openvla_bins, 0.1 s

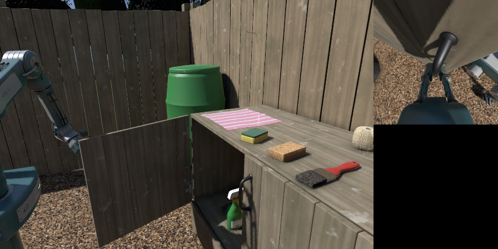R -448 166 1109, 70 71 -8, -42 31 -85, 10. Base. Camera 1205, -4 -95 -30

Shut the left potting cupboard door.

140 132 114 128 128 128 0 128 128 128
